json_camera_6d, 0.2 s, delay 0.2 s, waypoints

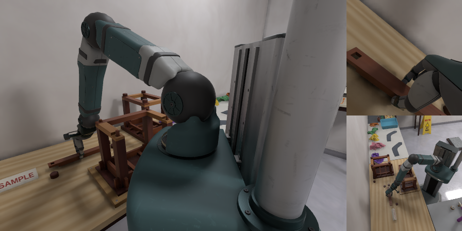R -453 188 811, -8 96 26, -69 -24 68, 14, tips 15 26 124, 16 68 125, 7 43 66. Base. Camera 1267, 0 -94 -33
{"arm": {"position": [-0.453, 0.188, 0.811], "rotation": [-0.717, 0.128, -0.685, -0.693, -0.240, 0.680], "gripper": 0.014, "thumb": [0.015, 0.026, 0.124], "index": [0.016, 0.068, 0.125], "middle": [0.007, 0.043, 0.066]}, "base": [0.000, 0.000, 0.000]}

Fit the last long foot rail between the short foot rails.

{"arm": {"position": [-0.433, 0.137, 0.804], "rotation": [-0.720, 0.132, -0.681, -0.690, -0.235, 0.684], "gripper": 0.000, "thumb": [0.016, 0.039, 0.121], "index": [0.017, 0.055, 0.122], "middle": [0.007, 0.044, 0.063]}, "base": [0.000, 0.000, -0.001]}
